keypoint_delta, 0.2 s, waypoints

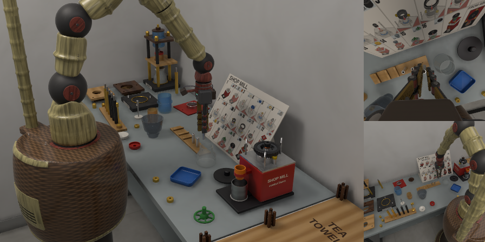R 75 784 1579, 0 100 0, 17 0 -99, 11. Camera 907, -1 43 90, 100 2 0

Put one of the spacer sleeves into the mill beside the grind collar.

R513456479500501494497500503
